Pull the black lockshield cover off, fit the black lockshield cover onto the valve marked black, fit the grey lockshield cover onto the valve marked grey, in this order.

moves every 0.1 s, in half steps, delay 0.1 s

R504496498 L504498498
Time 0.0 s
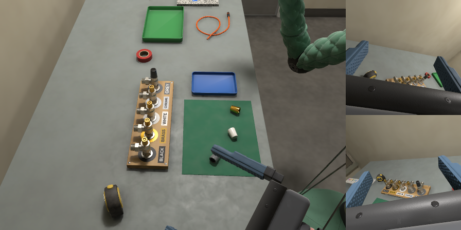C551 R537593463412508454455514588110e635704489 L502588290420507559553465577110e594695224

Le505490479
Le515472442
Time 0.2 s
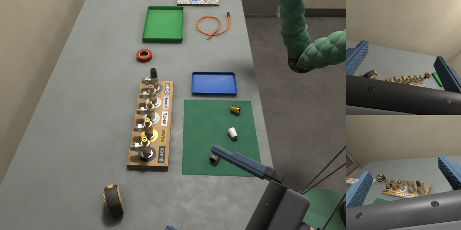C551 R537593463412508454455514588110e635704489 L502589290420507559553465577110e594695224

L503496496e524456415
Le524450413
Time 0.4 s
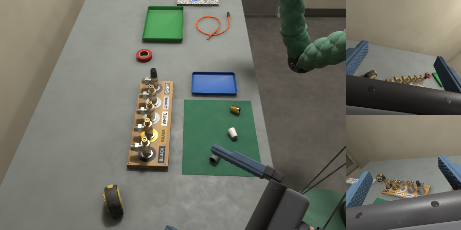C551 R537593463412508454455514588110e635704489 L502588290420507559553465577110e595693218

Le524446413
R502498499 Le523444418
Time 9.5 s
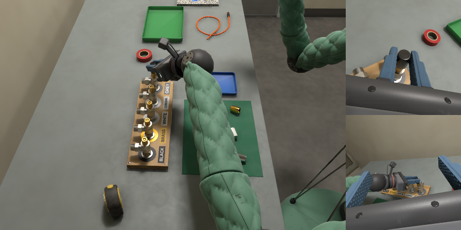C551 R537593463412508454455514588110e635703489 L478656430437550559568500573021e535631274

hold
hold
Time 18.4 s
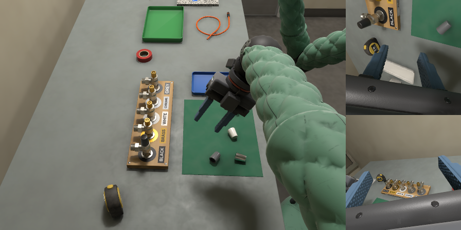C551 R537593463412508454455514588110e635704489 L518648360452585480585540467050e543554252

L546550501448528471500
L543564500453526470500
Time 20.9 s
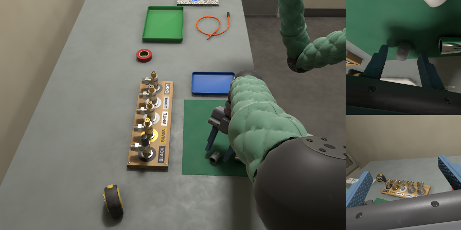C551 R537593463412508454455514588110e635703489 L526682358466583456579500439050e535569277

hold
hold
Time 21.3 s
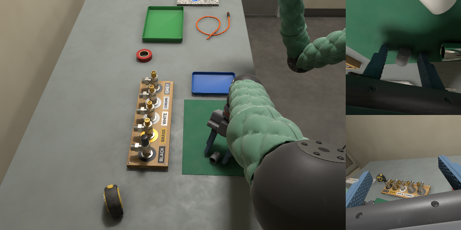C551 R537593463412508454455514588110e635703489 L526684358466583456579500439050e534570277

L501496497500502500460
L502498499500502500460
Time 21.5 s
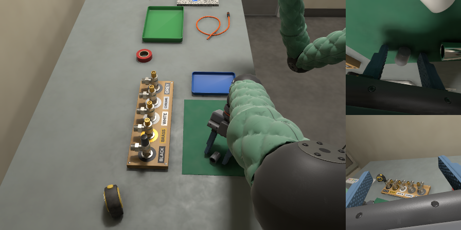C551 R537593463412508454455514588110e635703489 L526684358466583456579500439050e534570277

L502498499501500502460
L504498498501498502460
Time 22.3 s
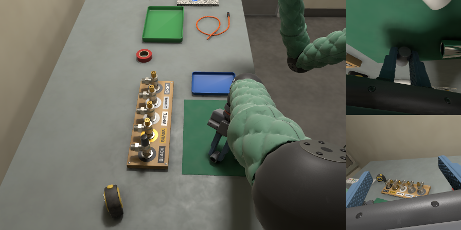C551 R537593463412508454455514588110e635703489 L526683358465583456579500438021e534569277

L504442498
L503456496
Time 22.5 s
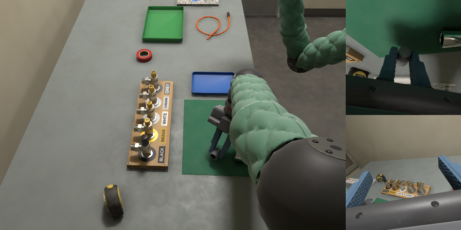C551 R537593463412508454455514588110e635703489 L526678358465583456579500438021e535567276

hold
hold
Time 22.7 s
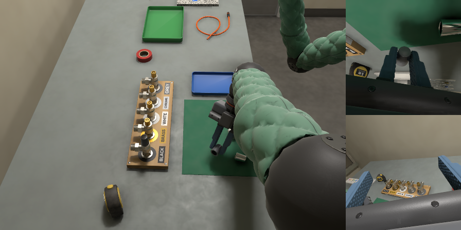C551 R537593463412508454455514588110e635703489 L526674358465583456579500438021e536563274

hold
L502498499
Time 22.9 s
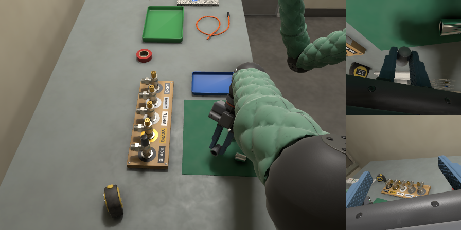C551 R537593463412508454455514588110e635704489 L526674358465583456579500438021e536563274

hold
L504496500
hold
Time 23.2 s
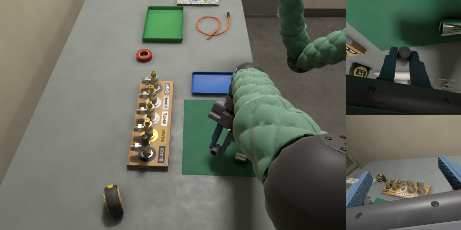C551 R536593463412508454455514588110e635703489 L526674358465583456579500438021e536563274

hold
L502498499
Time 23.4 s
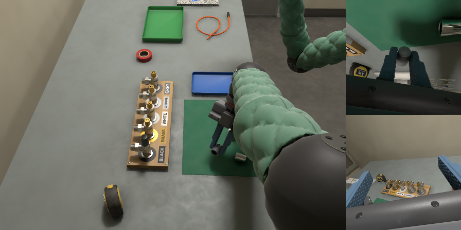C551 R537593463412508454455514588110e635703489 L526674358465583456579500438021e536563274

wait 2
L501472502
L496446509502498504500
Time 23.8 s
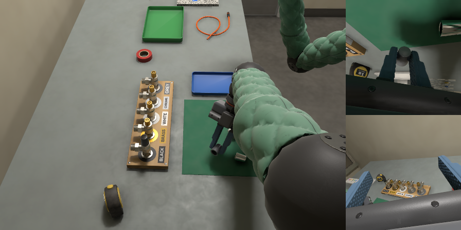C551 R537593463412508454455514588110e635703489 L526674358465583456579500438021e536563275

L483422524515488515500
L472416542527476526500e512462501
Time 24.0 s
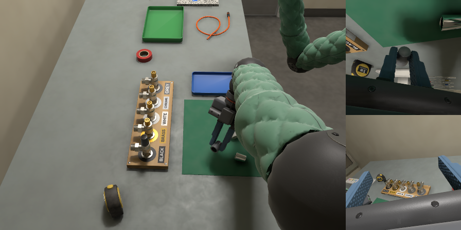C551 R536593463412508454455514588110e635703489 L525669359465583456579501438021e537560274

L463422555536468535500e508474507
L459438564542466537500e502492512
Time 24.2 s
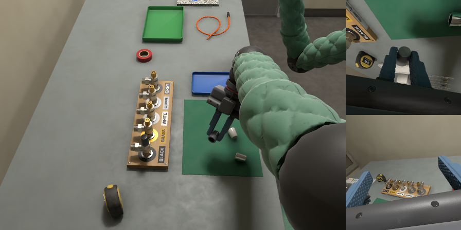C551 R537593463412508454455514588110e635703489 L522661363461583461583513446021e538556273

L456454568545466535500
L454458567547466534500
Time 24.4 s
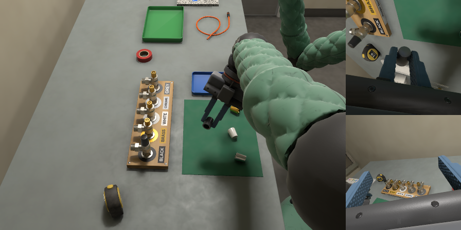C551 R537593463412508454455514588110e635704489 L518655370454583467586531459021e539554274

L456466566551468532500
L456472571552468531500
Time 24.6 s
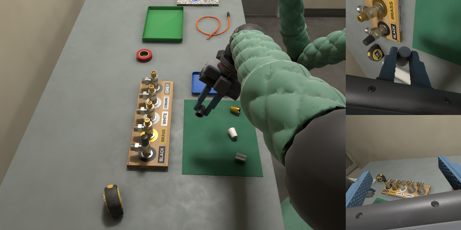C551 R536593463412508454455514588110e635703489 L513650377448582474585546476021e539555275

L456476571555468528500
L456480571556468525500
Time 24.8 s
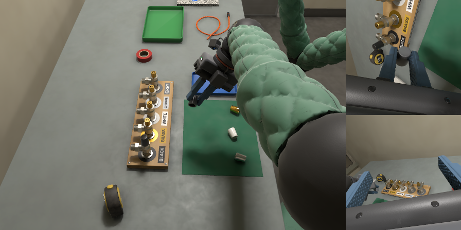C551 R537593463412508454455514588110e635703489 L508648384442580483581558496021e538558276

L456484571559470523500
L457488570558472520500
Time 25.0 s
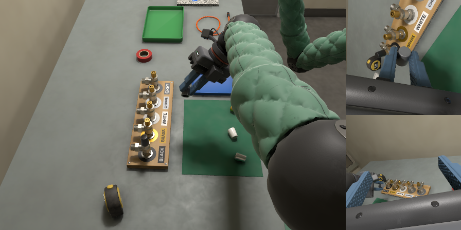C551 R537593463412508454455514588110e635703489 L503646391437577491575564517021e536562277

L457490570560472516500
L457494570562474515500
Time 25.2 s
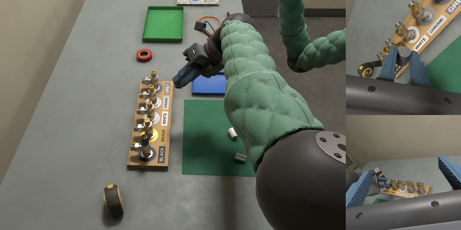C551 R537593463412508454455514588110e635703489 L498644399432573499567563538021e535568278

L457498570564474514500e485586519
L458502571565476511500e487594523
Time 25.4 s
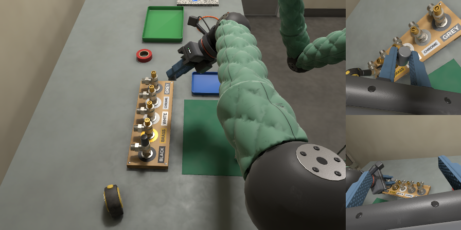C551 R537593463412508454455514588110e635703489 L494644406428569507560557557021e533575279

L461508568565478507500e491600521
L463514567565480504500
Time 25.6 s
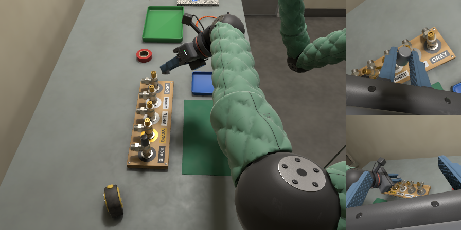C551 R537593463412508454455514588110e635703489 L489644413424563515552544574021e532584281

L463524562564482502500
L467532558559486501500
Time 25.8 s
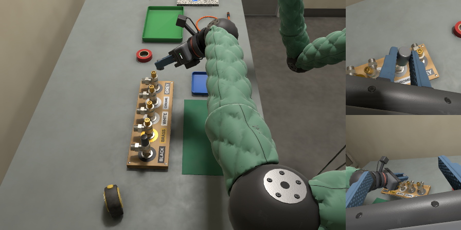C551 R537593463412508454455514588110e634704490 L484646420422558523545526585021e531594282

L478540541541492501500
L491538523
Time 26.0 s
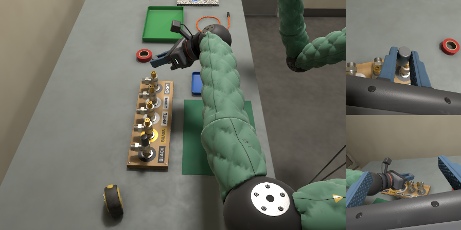C551 R536593463412508454455514588110e634704490 L480649426420552530540508591021e531606284

L499530507
L503524501e503518514
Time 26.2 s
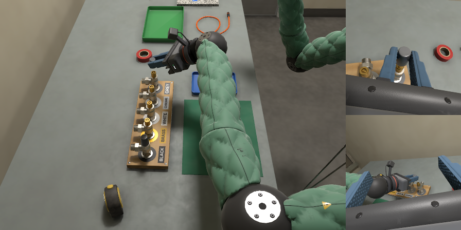C551 R536593463412508454455514588110e634704490 L479653429420549533538500592021e532613285

L502514499e502506508
L503508496e501504511
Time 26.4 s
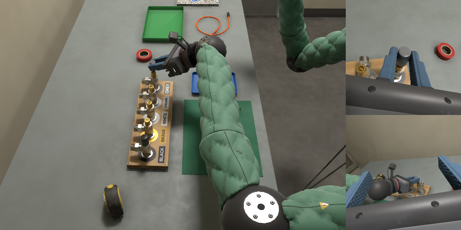C551 R537593463412508454455514588110e635704490 L479656429420549533539500592021e532614286

L503504496e501510511
hold
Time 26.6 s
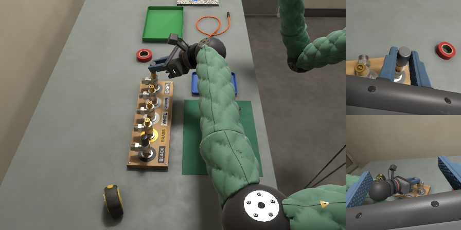C551 R537593463412508454455514588110e635703489 L479657429420549534539500592021e532614286

hold
hold
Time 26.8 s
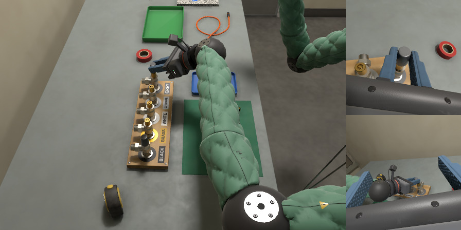C551 R537593463412508454455514588110e635703489 L479658429420549533539501592021e532615286

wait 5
L503498496
L503502496
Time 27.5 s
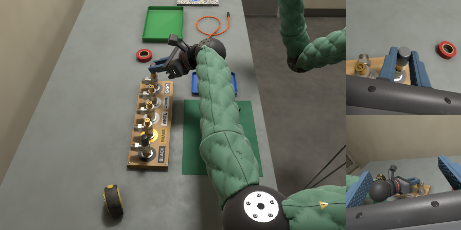C551 R537593463412508454455514588110e635703489 L479658429420549533539501592021e532615286

L502506499
L502510499
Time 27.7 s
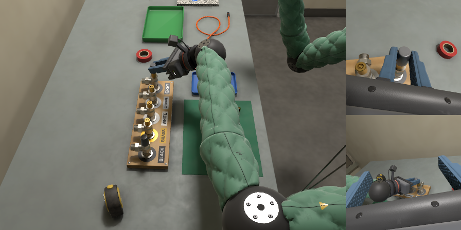C551 R537593463412508454455514588110e635703489 L479658429420549534539501592021e532615285

L504512498
L503516496
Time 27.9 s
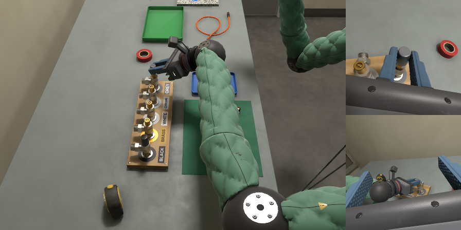C551 R537593463412508454455514588110e635703489 L479660429420549534539501592021e532616286

L503520496
L503520496
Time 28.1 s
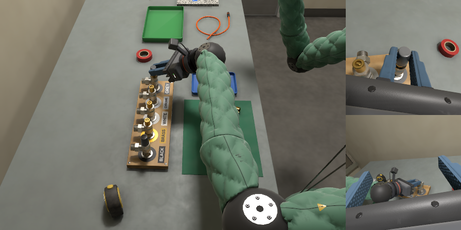C551 R537593463412508454455514588110e635703489 L479661429419548534539500592021e532617286

L503520496
L503518496
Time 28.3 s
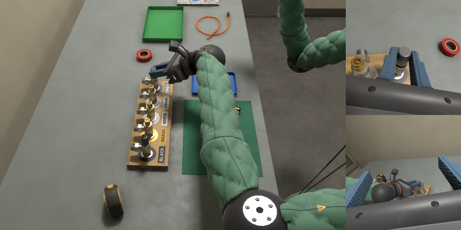C551 R537593463412508454455514588110e635703489 L479663429419548534539500592021e532619286

hold
hold
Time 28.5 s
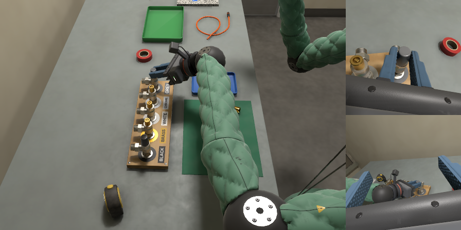C551 R537593463412508454455514588110e635703489 L479664429419548534539500592021e533620286

hold
L503500496
L503494496
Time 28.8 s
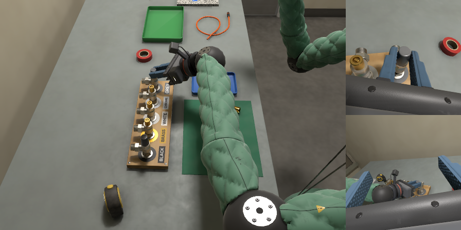C551 R537593463412508454455514588110e635703489 L479664429419548534539500592021e533620286

L503492496
hold
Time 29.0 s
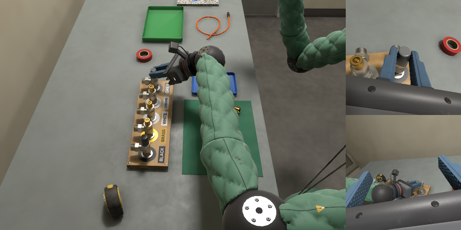C551 R536593463412508454455514588110e635703489 L479664429420549534539500592021e533619286

hold
L503492496500500500521
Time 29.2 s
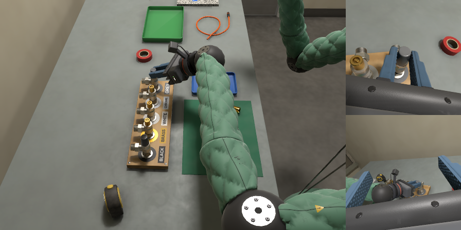C551 R536593463412508454455514588110e635703489 L479664429420549534539500592021e533619286

hold
hold
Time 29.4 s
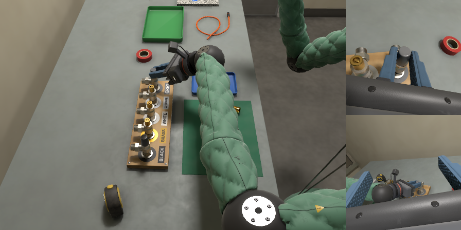C551 R537593463412508454455514588110e635703489 L479664429420550534539500592021e533619286

hold
hold
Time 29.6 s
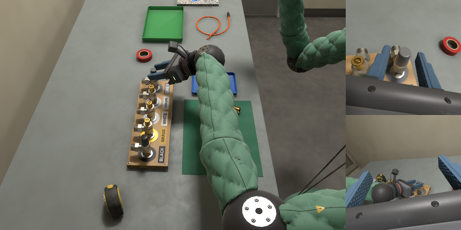C551 R537593463412508454455514588110e635703489 L479663429420549534539500592042e533619285

hold
L506492499e500498509
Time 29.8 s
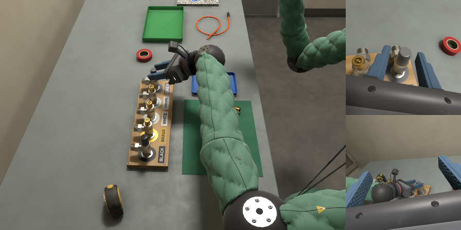C551 R537593463412508454455514588110e635703489 L479663429420549534539500592042e533619285

L515482494e499492503
L528468488e498486496
